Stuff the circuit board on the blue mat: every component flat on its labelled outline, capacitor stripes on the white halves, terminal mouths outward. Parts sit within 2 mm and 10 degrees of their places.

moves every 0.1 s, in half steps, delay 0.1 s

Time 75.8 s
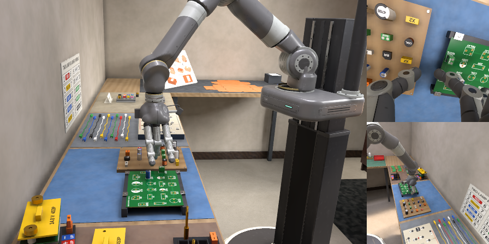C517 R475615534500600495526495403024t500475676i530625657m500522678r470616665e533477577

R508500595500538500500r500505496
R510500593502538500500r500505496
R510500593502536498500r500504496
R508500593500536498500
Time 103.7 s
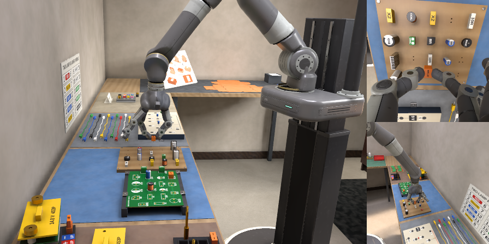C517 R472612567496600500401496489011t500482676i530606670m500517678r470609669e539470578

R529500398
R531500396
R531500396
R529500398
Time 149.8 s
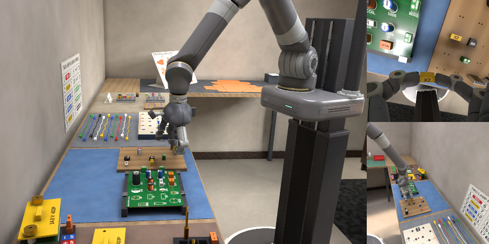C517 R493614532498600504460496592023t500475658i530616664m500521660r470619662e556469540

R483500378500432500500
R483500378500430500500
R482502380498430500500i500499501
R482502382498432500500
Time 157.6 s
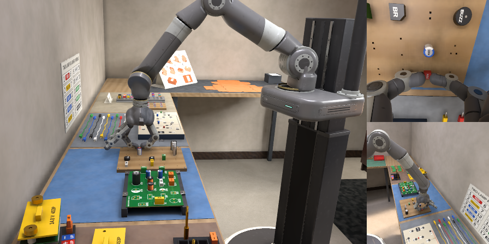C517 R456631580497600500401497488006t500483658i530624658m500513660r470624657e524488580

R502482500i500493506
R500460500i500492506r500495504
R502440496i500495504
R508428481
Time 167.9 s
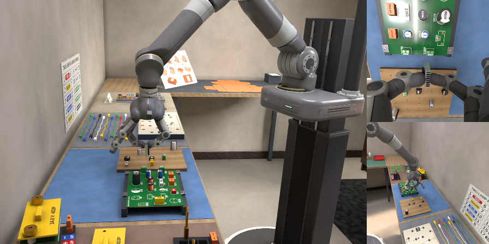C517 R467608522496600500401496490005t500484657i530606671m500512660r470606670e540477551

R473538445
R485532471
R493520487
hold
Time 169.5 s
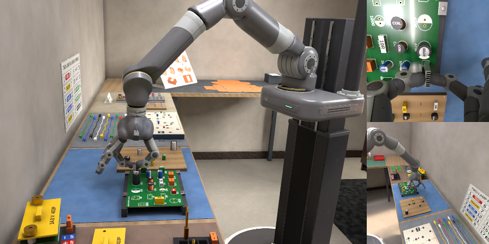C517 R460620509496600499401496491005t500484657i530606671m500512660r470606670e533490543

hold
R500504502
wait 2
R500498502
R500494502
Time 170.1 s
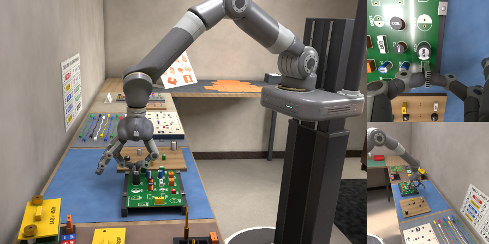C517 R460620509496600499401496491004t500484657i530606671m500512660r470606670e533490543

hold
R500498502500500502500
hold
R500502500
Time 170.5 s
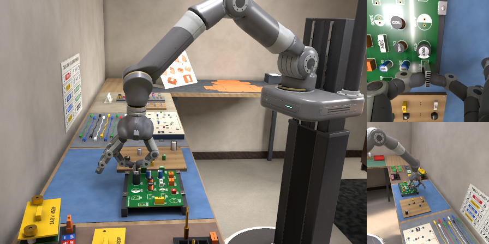C517 R460620509495600499401495491005t500484657i530606671m500512660r470606670e534489544

R500506500
R500508500
hold
hold
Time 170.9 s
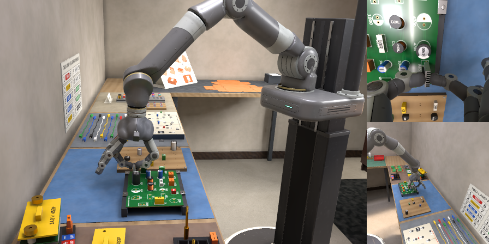C517 R460621509495600499401495491005t500484657i530606671m500512660r470606670e533490543

hold
R500500500
R500502500
hold
hold
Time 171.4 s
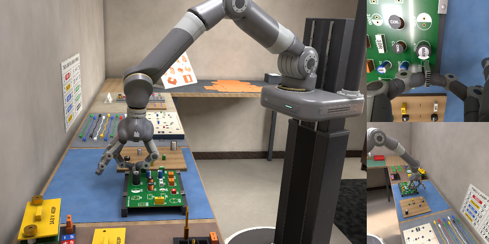C517 R460621509495600499401495491005t500484657i530606671m500512660r470606670e533490543

hold
R500504500
R500506500t500502500m500497499
R500504500t500501500m500499500
Rt500499500m500501500
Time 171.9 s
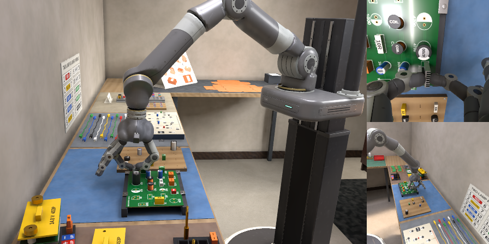C517 R460622509495600499401495491005t500484657i530606671m500512660r470606670e533491543

Rt500498500m500502500
Rt500496500m500503500
R500502500
Ri500501499m500503500r500501499
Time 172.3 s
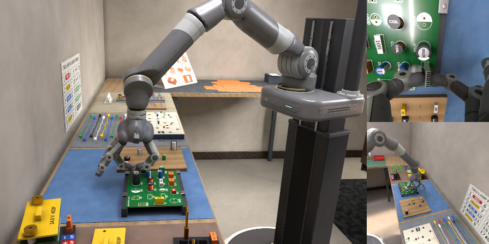C517 R460622509495600499401495491010t500482658i530606671m500515660r470606670e533491543

Rt500499500i500510494r500510494
R500498500i500514490r500513491
R500490500i500514490r500513491
R500482500i500505496r500510492
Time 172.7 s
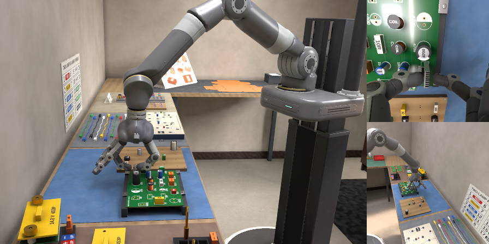C517 R460622509495600499401495491013t500480657i530616664m500517660r470616664e533491543

R500472502i500505496
R499470508t500496501i500505496m500504500
R494480528502504500500t500494501i500505495m500507500r500502498
R485494551502508500500t500494500
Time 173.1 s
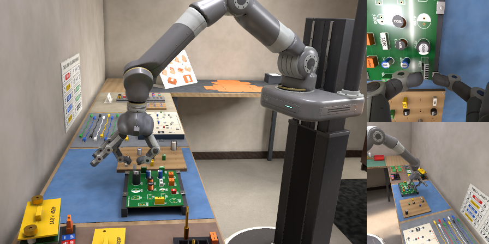C517 R460616512494600500400494492019t500478658i530621660m500520660r470623658e535487545

R477500574500512498500i500504496e482496541
R472500592498514498500i500503497
R471500600498516498500i500503497
R471500600500516498500
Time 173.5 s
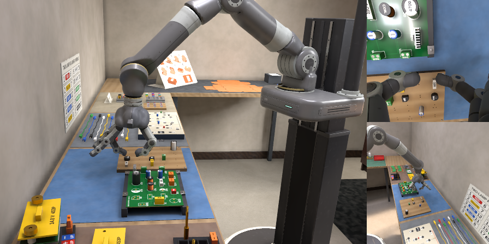C517 R455616528496600500400496501026t500474657i530620661m500524660r470624657e532486552

R471506598500514500500i500503497
R474514592500514500500i500503497
R480532572500512500500i500503497
R486550549502508500500i500503497
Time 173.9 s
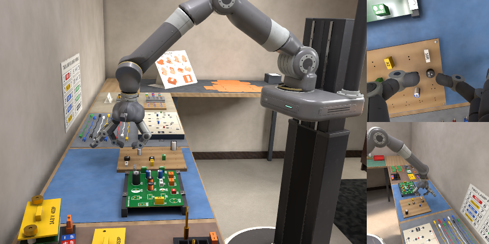C517 R449618549496600500401496512027t500474657i530618663m500524660r470624657e528487562

R494560526i500503497
R497556510500502500500i500504496
R500538502
R500520500i500506495
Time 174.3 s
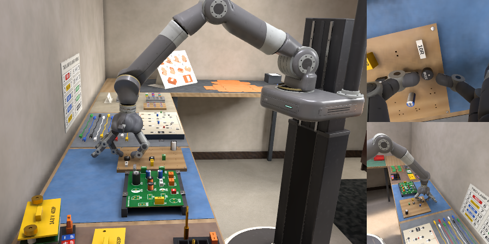C517 R447631554497600500401497515027t500474658i530615665m500524660r470624657e523494564

R500508498
hold
Ri500505496
Ri500505496
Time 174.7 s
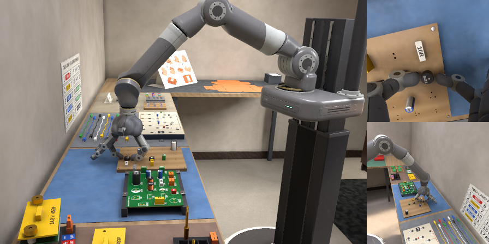C517 R447632554497600500401497515027t500474657i530618663m500524660r470624657e522496564

Rt500504501i500506494m500495500
Rt500505501
Rt500505500m500495499
Rt500504500m500494500
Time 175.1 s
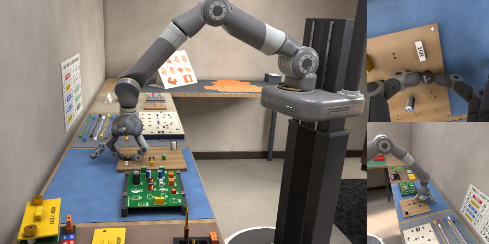C517 R447632554497600500401496515020t500477658i530620661m500521661r470624657e522496564

Rt500499499i500504496m500497499r500499501
Ri500503498r500496504
R500500500i500502498r500494505
R500492500i500501499r500494505
R500482500t500502500m500498499r500497502
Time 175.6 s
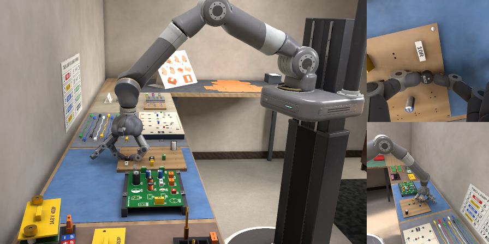C517 R447632554497600500401497515020t500476658i530620661m500519660r470622660e522496564

R502462500i500496503r500497502
R502444496
R509434485
R519440468
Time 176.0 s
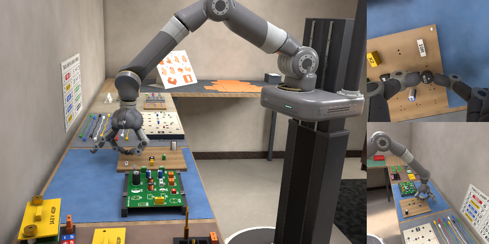C517 R447624554496600500401496515019t500476658i530618663m500519660r470617663e525491564

R531460443
R543480421
R550494412
R552498410
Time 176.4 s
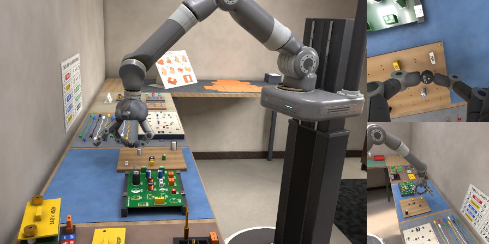C517 R454615542496600500401496515019t500476658i530617663m500519660r470616664e532483559

R552500410
R552500410
R552500408
R554500408
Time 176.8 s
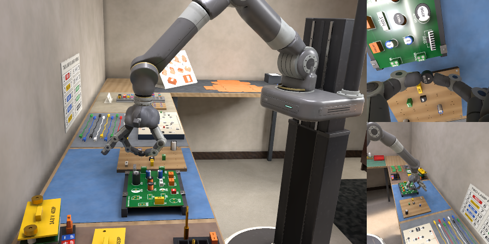C517 R466615521496600501401496515019t500476658i530617663m500519660r470616664e538481548

R552500410
R552500410
R552500410
R552500410
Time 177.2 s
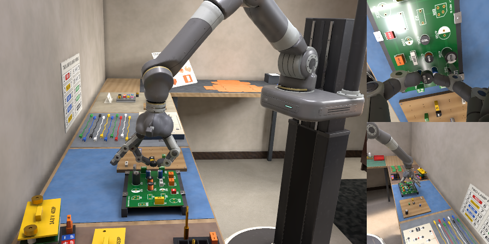C517 R478615501496600501401496515019t500476658i530617663m500519660r470616664e545481537

R552504410
R550510414
R543526427
R531536445
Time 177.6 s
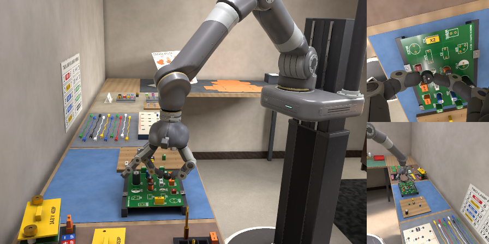C517 R489616481496600501401496515019t500476658i530617663m500519660r470616664e551483527

R517532469
R505520488
R502510498
hold
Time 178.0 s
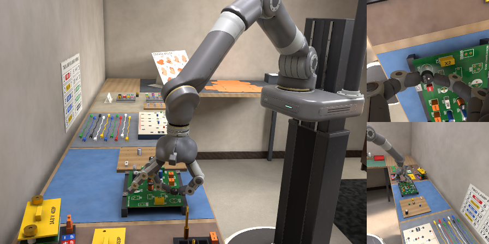C517 R494622473497600501401496515019t500476658i530617664m500519660r470616664e552489522

hold
hold
R500504502
R500510500
R500512500
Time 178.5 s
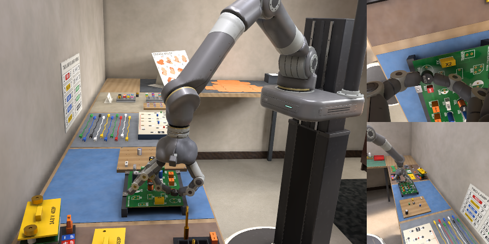C517 R494623473496600501401496515019t500476658i530617664m500519660r470616664e552489522

R500510500
R500510500
R500508500
R500506500
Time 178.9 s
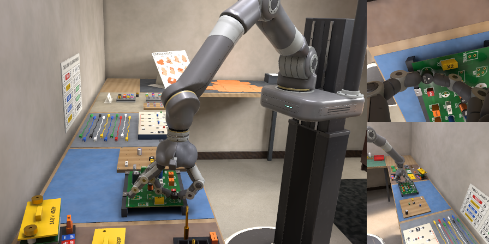C517 R494626473497600501401497515019t500476658i530617664m500519660r470616664e551490521

R500504500
R500504500
hold
hold
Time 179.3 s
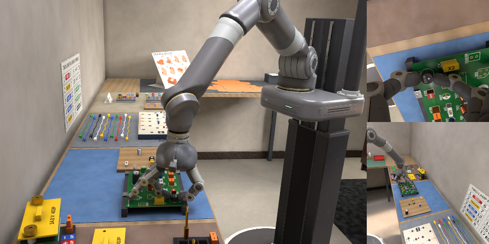C517 R494627473497600501401497515019t500476658i530617664m500519660r470616664e551491521

hold
R500502500
R500506500i500499501m500499500
Rt500501500i500499500
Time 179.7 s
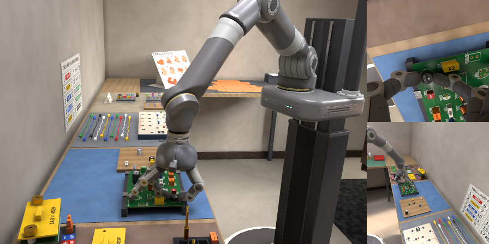C517 R494627473497600501401496515019t500476658i530617664m500519660r470616664e551491521

Rt500499500i500500499m500501500
Rt500497500i500501499m500502500
Rt500496500m500504500
hold
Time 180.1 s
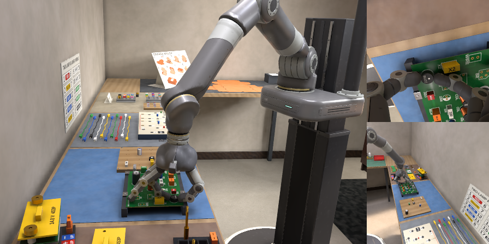C517 R494628473497600500401497515021t500476658i530616663m500520661r470616664e551492520

Rt500497500
hold
hold
R500494502
R500484502
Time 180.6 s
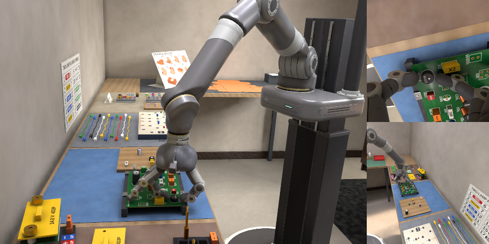C517 R494628473497600501401497515028t500472658i530617663m500523661r470616664e551492520

R500462500t500501500i500503498m500501499r500503497
R500446502t500505500i500508494m500497499r500509493
R497446510500504500500t500503500i500505496m500497499r500506495
R490454523500512500500t500504500i500504496m500497500r500505496
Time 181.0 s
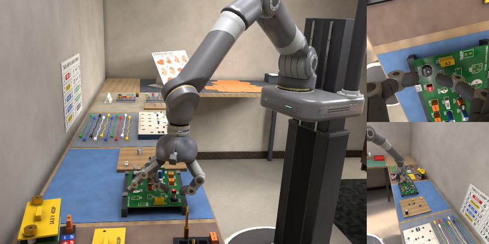C517 R494620473496600500401496515027t500473658i530620661m500523660r470619661e553487522

R479472552502526498500t500501499i500500499m500499499r500500499
R469490580502538498500i500497502m500499499r500497502
R461498599500546500500t500499500i500501499m500499500r500501499
R456500613500552500500t500499500i500499501m500499500r500499501
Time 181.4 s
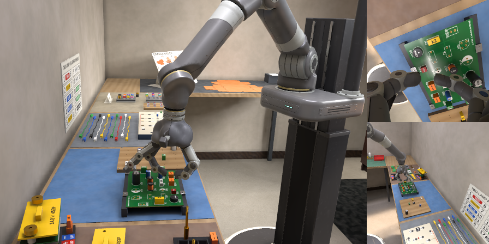C517 R488614487497600502407496538021t500476657i530622659m500520659r470622659e553480529

R458498615500554500500t500501500i500498502m500499500r500498502
R456500615500554500500t500501500i500502499m500501500r500502499
R456500615500554500500i500501500m500499500r500500501
R456500615500554500500t500501501i500503498m500501501r500503498e475496538
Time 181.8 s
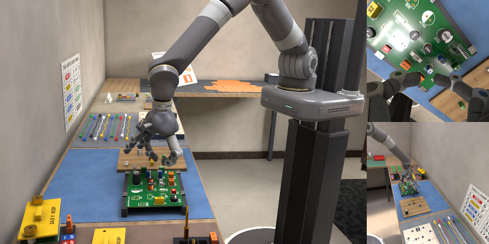C517 R480613509497600502427497569020t500476657i530622659m500520659r470622659e549478535

R458500615502554500500e473500538
R456500615502554500500t500501500e473504532
R456500615500552500500
R456500613500552500500
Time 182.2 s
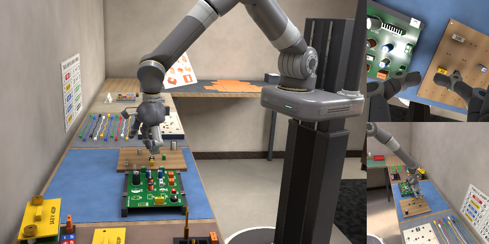C517 R470613535499600503462496593020t500477658i530624658m500520660r470624658e543478543

R458506611502552500500
R461516605502550500500
R467532581500538500500
R479550556500526500500
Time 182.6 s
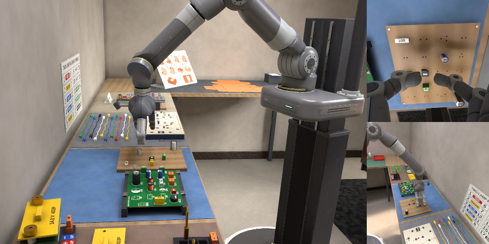C517 R461615560500600504502496600020t500477658i530623658m500521660r470624658e536482550

R489556531502514502500
R495552510
R500536500500500502500
R502518500
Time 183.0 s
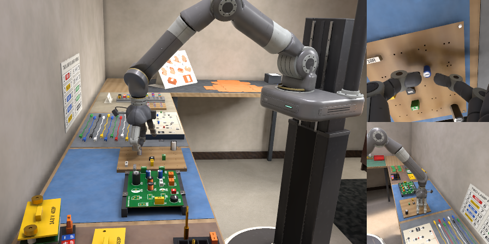C517 R458628568501600504515496599020t500477658i530623658m500521660r470624658e528492552

R502506502
hold
R500500498
hold
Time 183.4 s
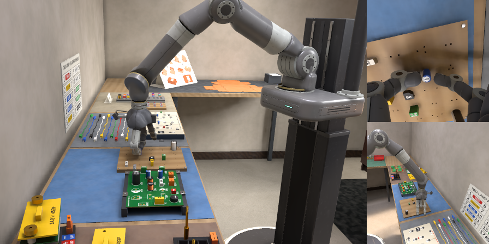C517 R458629568500600503515497599020t500477658i530623658m500521660r470624658e528492552

Rt500504500m500496500
R500500500t500505500m500495500
Rm500495500
Rt500504500m500495500
